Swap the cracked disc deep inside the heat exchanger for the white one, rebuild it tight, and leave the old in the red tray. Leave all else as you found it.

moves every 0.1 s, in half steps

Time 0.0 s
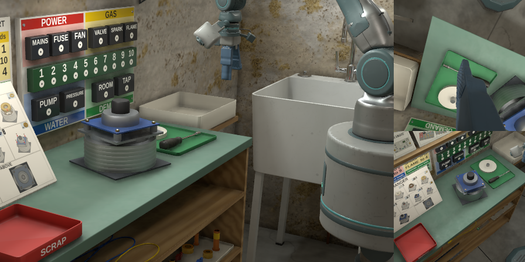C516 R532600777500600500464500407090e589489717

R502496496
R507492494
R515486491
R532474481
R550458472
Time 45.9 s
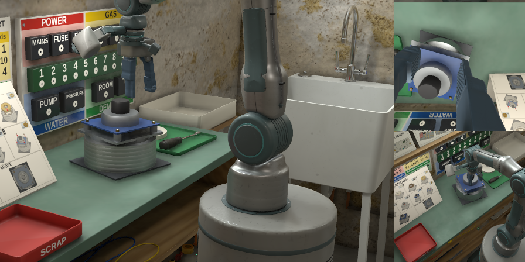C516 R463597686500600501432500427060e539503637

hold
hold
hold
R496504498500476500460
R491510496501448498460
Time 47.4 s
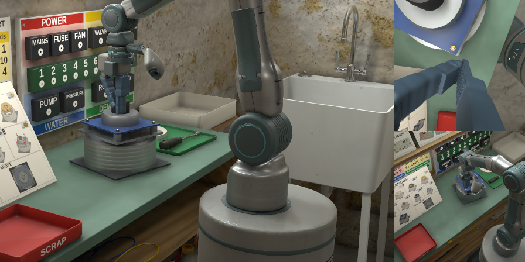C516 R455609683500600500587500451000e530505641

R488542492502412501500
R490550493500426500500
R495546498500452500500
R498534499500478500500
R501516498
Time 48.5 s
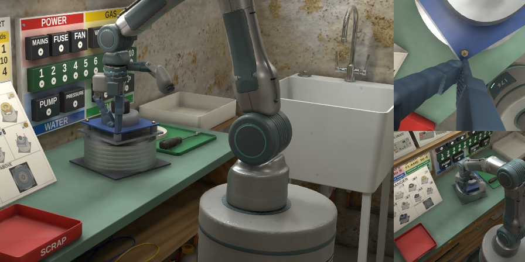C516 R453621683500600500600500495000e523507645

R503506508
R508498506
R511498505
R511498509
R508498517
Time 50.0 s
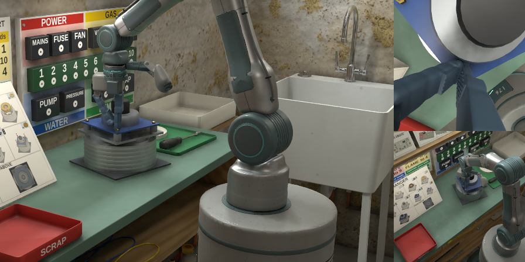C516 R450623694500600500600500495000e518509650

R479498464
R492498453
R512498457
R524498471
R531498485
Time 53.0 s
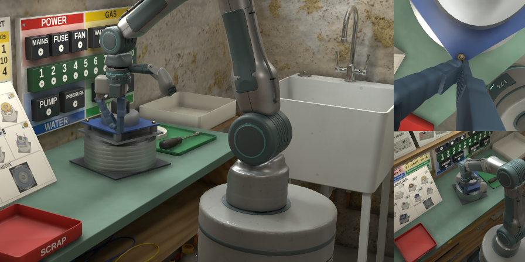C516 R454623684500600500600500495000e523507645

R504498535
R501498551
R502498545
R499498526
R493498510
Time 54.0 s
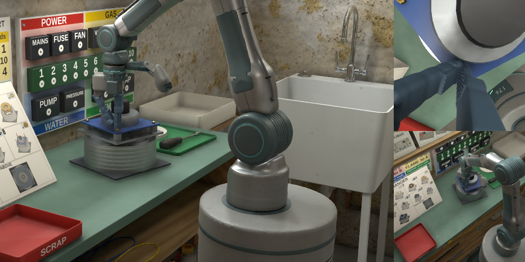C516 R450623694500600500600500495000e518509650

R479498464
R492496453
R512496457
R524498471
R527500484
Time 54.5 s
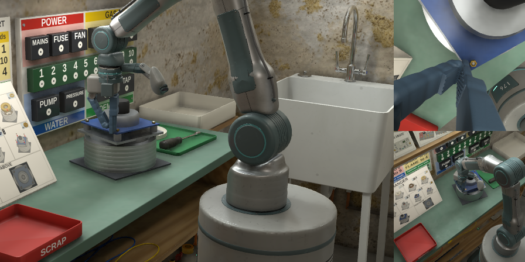C516 R449623686500600500600500495000e520508647

R522498490
R522498490
R516498489
hold
R502498496
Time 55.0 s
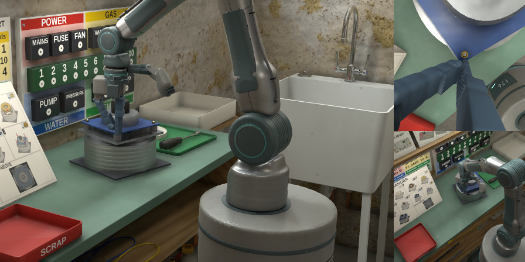C516 R453623683500600500600500495000e523507645

hold
hold
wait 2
R500498504
R500496509
R505498509
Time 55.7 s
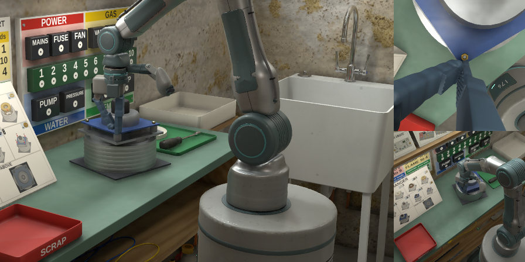C516 R453623684500600500600500495000e522507645

R511498505
R514498508
R511498516
R506498536
R501498551
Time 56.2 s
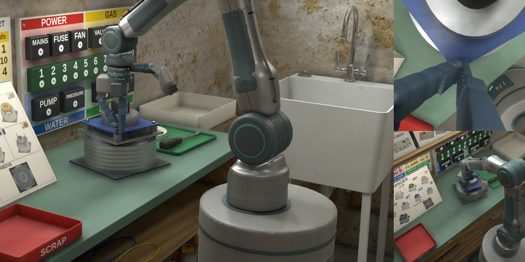C516 R455623689500600499600500495000e523507646

R502498545
R499498528
R493498510
R488498503
R480498500
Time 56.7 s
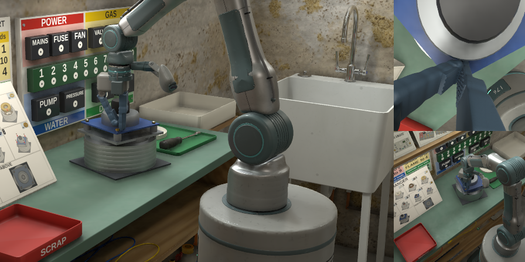C516 R454623694500600500600500495000e520508650

R476498496
R473498488
R471496481
R479498464
R492498453
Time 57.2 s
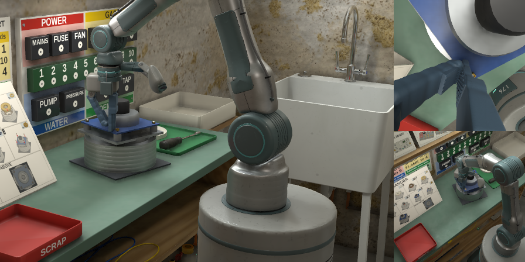C516 R447623690500600500600500495000e517509650

R512498457
R525498469
R531498485
R527498492
R527498499
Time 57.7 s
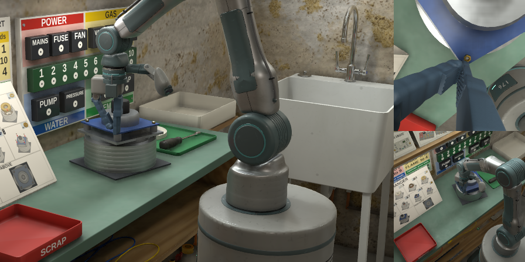C516 R452623684500600500600500495000e522507646

R521498503
R512498508
R506498516
R504498535
R501498551
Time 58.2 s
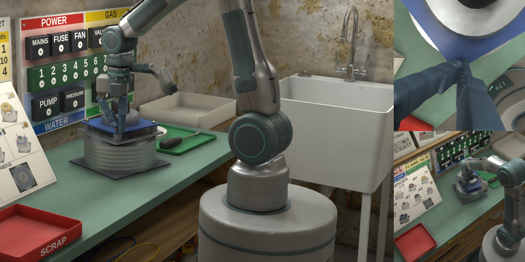C516 R455623687500600500600500495000e523507646

R502498545
R500496524
R494498508
R490498502
R483498499
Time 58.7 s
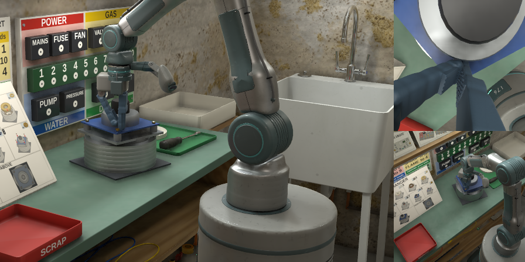C516 R454623694500600500600500495000e520508649

R478498495
R473498488
R471498481
R480498467
R493498456
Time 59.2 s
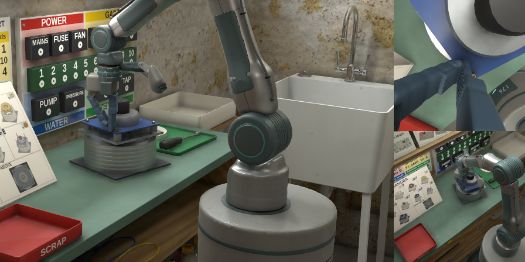C516 R447623690500600500600500495000e517509649

R512498457
R523498469
R524498485
R519496491
R515496491
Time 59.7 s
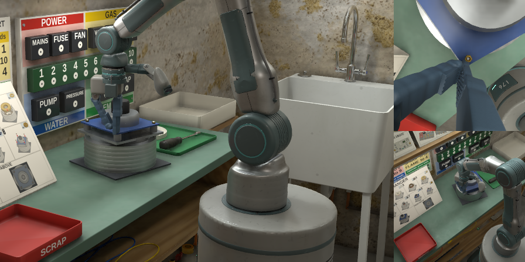C516 R452623684500600500600500495000e521507646

R509494489
R505486489
R498478499500506500500
R480480520500530500500
R458488540500556500500
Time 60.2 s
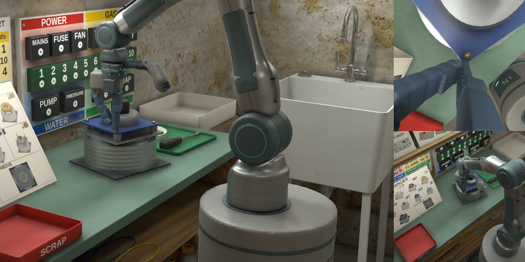C516 R451620684500600500599500487000e522507645

R436494559500582500500
R426496572500596500500
R422498577499604502500
R422500577501606503500
R429500571501598503500
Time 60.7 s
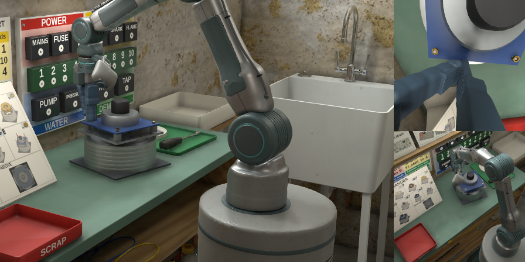C516 R431619704501600500550499414000e506515657

R438502562501586503500
R455500543501562503500
R472500525502540501500
R489496510502518501500
R497498503
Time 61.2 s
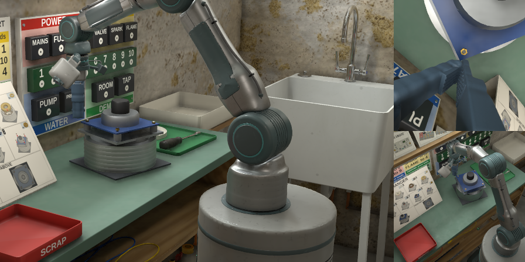C516 R422620712501600500512500401000e497523664

hold
hold
R503508499
R506516501
R508516501
R511506500
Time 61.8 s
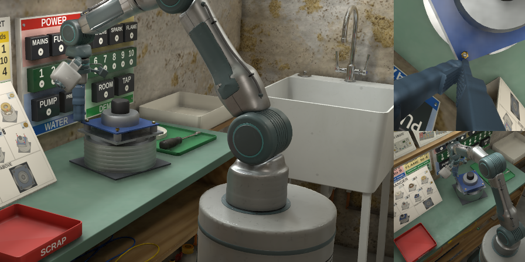C516 R422622713501600500512500401000e496523664

R510498493
R509496489
R511498490
R518498493
R537498501
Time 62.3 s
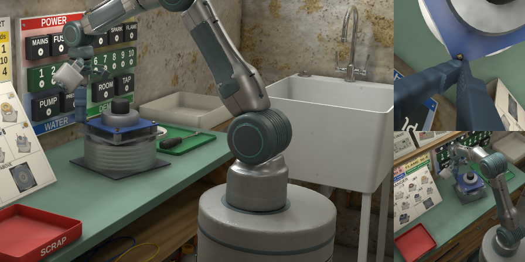C516 R424623711500600500512500401000e498521663

R552498506500500500500
R545498507
R527498508
R513498510
R505498513
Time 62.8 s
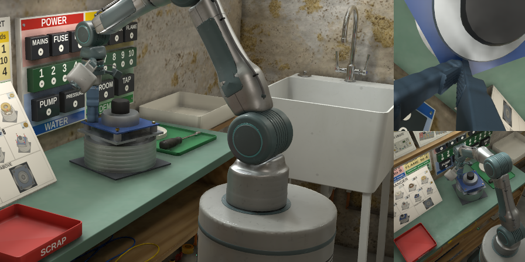C516 R433623712500600500513500401000e503518663

R500498520
R493498525
R485498528
R477498527
R463498514
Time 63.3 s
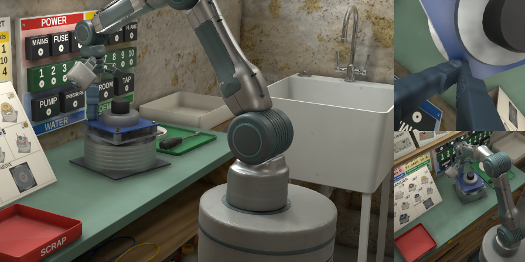C516 R431623718500600500512500401000e501521666

R457496498
R462496481
R478496471
R493496466
R500498471
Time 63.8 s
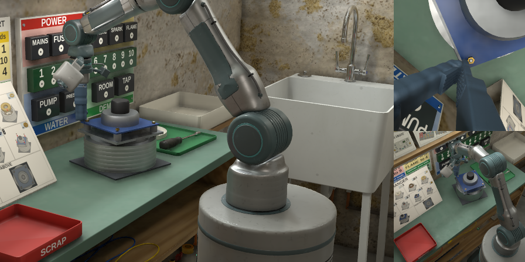C516 R423623715500600501512501401000e497523665

R505498474
R509498480
R512498488
R519498496
R537498501
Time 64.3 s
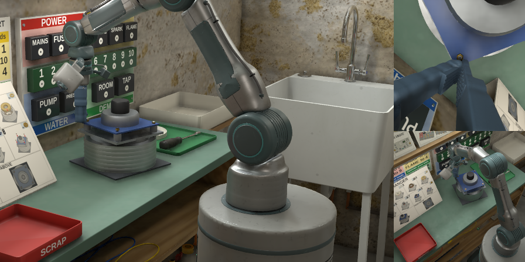C516 R424623711500600500512500401000e498521663

R552498506
R545498507
R525498507
R511498509
R505498513
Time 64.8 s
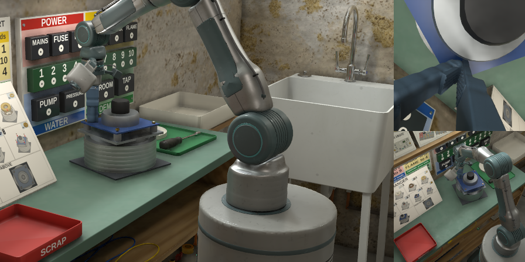C516 R432623712500600500513500401000e503518663

R502498521
R494498528
R485498528
R477498527
R463498514
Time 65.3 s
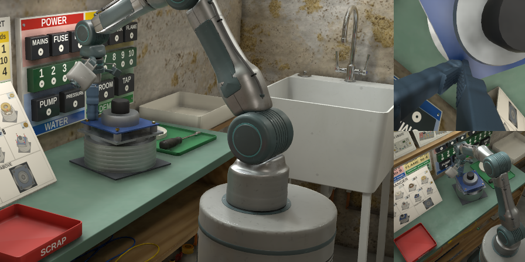C516 R431623718500600500513500401000e501521666

R456498500
R462496481
R479496469
R493496466
R500498471
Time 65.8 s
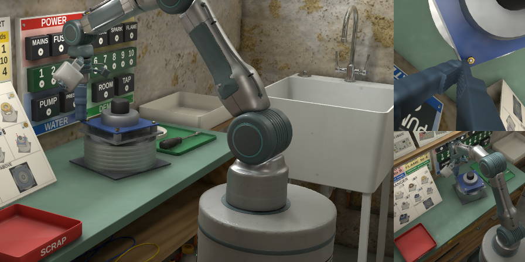C516 R423623715500600500512500401000e497523665

R506498476
R509498480
R512498488
R520498494
R537498501
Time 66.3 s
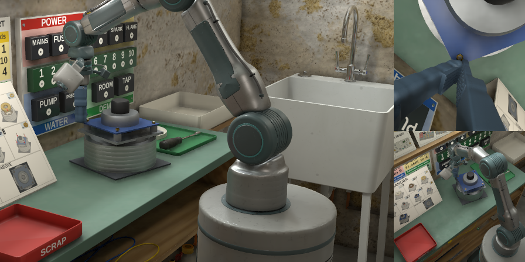C516 R424623711500600500512500401000e498521663

R551498507
R545498507
R527498508
R513498510
R505498513
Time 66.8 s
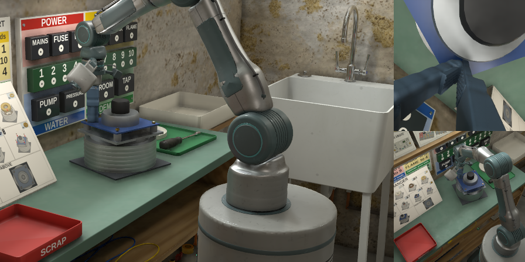C516 R433623712500600500513500401000e503518663

R500498520
R493498525
R485498528
R477496527
R463498514
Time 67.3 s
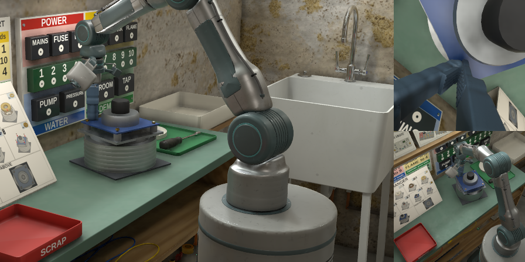C516 R431623718500600500512500401000e501521666

R457498498
R462498481
R478496471
R491496470
R497496477
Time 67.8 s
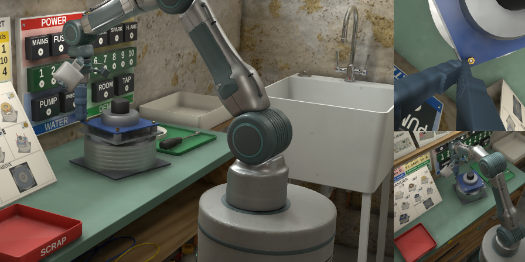C516 R423623715500600500512500401000e497523666

R497498481
R495498482
R494498489
hold
hold
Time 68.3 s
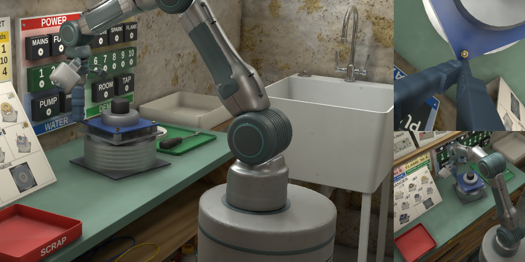C516 R422623712500600500512500401000e496523664

hold
hold
R508498501
R513498501
R512496497
R510496491
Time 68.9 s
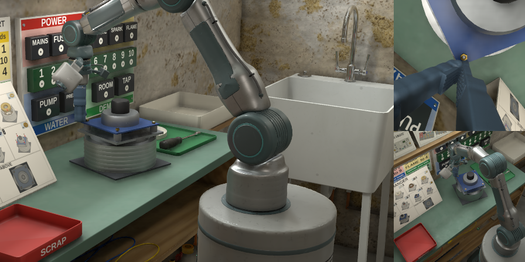C516 R423623712500600500512500401000e497522664

R513498490
R520498494
R537498501
R551498507
R545498507
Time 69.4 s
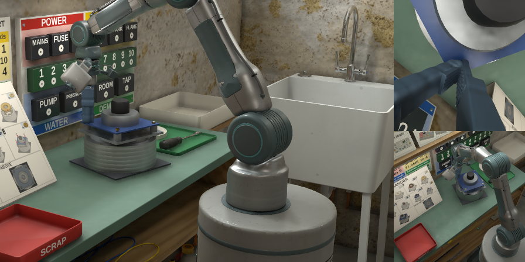C516 R430623712500600500512500401000e501519663

R529498509
R513498510
R505498513
R500496520
R493496525
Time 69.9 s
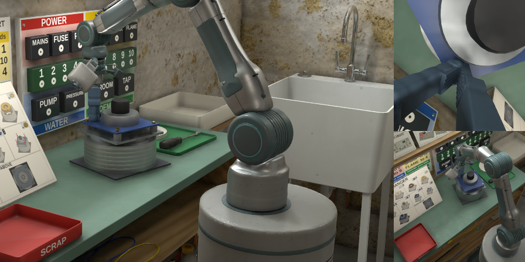C516 R433623715500600500512500401000e503519664

R486498527
R478498525
R466498513
R457496498
R463498479
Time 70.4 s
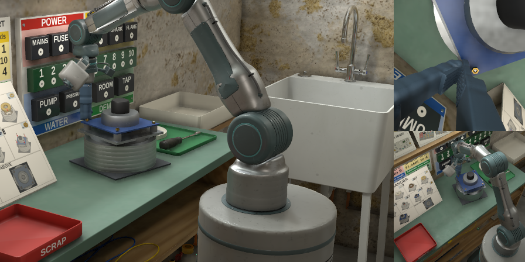C516 R425623719500600500512500401000e498523667

R479498469
R493496466
R500496471
R505498474
R509498480
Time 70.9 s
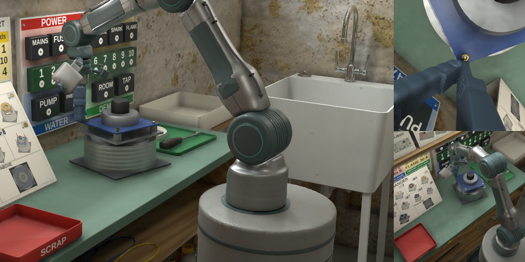C516 R423623712500600500512501401000e497522664

R514498489
R519498496
R537498501
R552498506
R547498508
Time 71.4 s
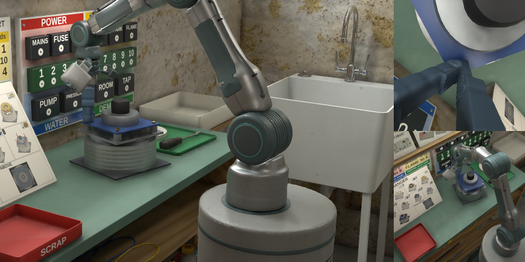C516 R430623712500600500512500401000e501519663

R528498506
R511498509
R505498513
R501496522
R494496528
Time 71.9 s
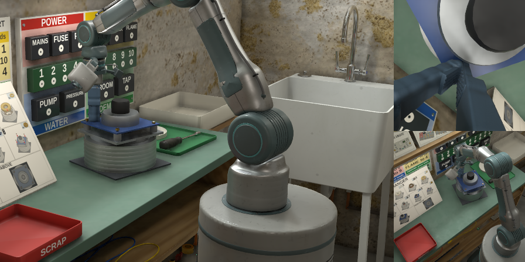C516 R433623715500600500513500401000e503519664

R485498528
R478498525
R466498513
R457498498
R462498481
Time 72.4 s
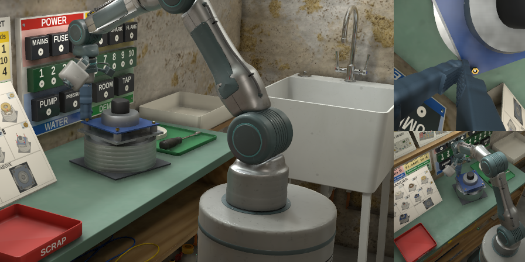C516 R426623719500600500512500401000e498523667

R478498471
R493496466
R500498471
R504498480
R505498489
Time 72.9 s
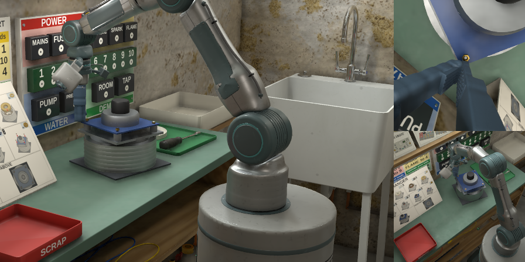C516 R423623713500600500512500401000e497523664

hold
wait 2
R505498493
R509498491
R513496490
R519496496
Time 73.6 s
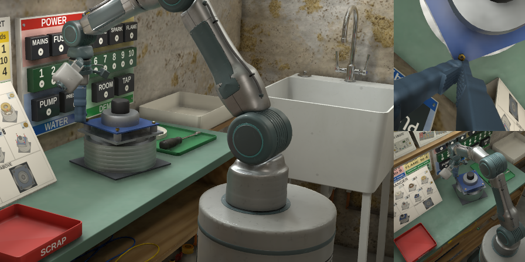C516 R424623711500600500512500401000e498522664

R537498501
R551498507
R543496506
R526498505
R510498507
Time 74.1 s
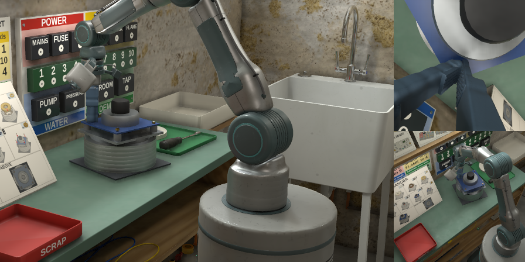C516 R432623712500600500512500401000e503518663

R505498513
R498498519
R495498522
R487496525
R479498523
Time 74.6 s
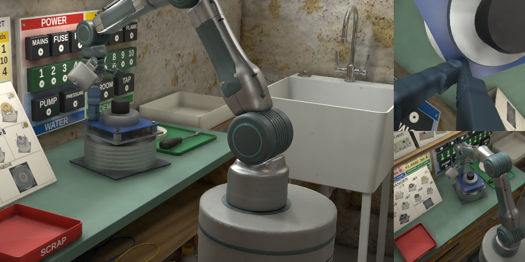C516 R432623717500600500512500401000e502520665

R466498513
R459498499
R464496482
R478496471
R491498465
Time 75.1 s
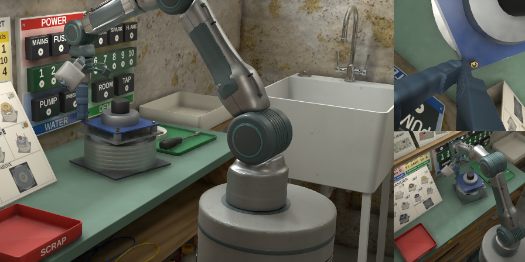C516 R423623716500600500512500401000e497524666

R500498471
R506498476
R507498484
R511498490
R515496496
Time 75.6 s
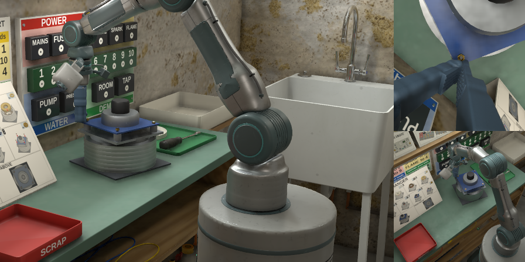C516 R424623711500600500512500401000e498522664

R513496499
R512498499
R511498494
R512494488
R509486489
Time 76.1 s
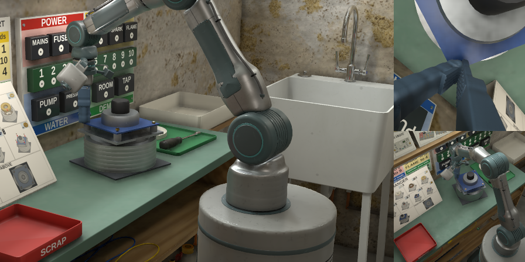C516 R427623710500600500512500401000e500520663

R506480496
R512480516500506500500
R525486537500514500500
R538492558500520500500
R546496573500524500500
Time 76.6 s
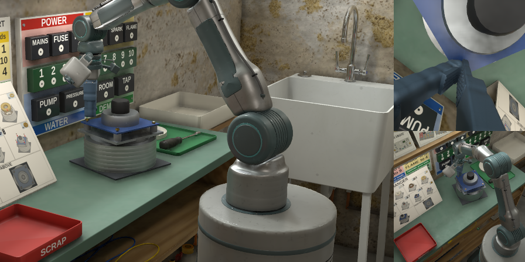C516 R431619717500600500504500400000e503519664

R551498582500528500500
R553498583500528500500
R548500574500526500500
R540500562502522501500
R529500543503516499500
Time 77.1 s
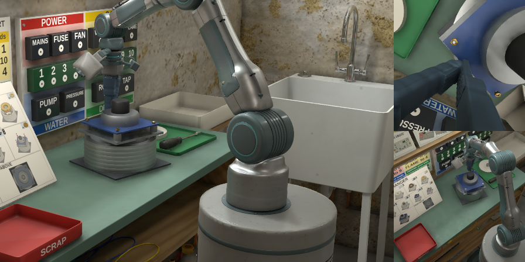C516 R443620736499600499482499402000e506522673

R519498526503508499500
R509498510
hold
R501498498500502500500
hold
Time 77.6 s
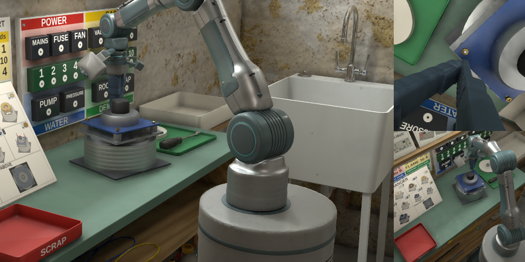C516 R445620740500600500478500402000e506522675

R501496498500500500500
R503502497
R506512496
R509516495
R509510495
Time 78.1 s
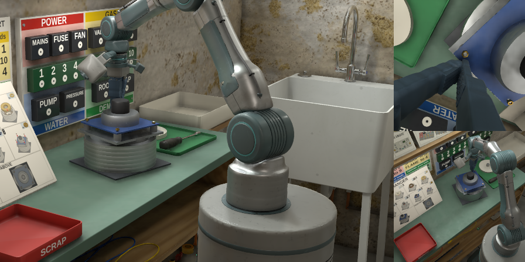C516 R446622740500600500478500403000e506522675

R508500492
R505496489
R506496487
R512498488
R525498489
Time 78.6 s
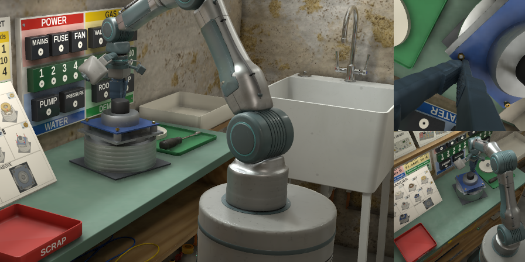C516 R447623738499600500478500403000e508521674

R548498486
R551498490
R538496493
R520498500
R512498508
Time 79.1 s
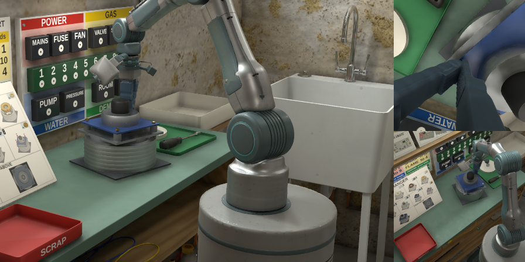C516 R455623736500600500478500402000e512518671

R509498515
R505498524
R500498530
R493498532
R478498530
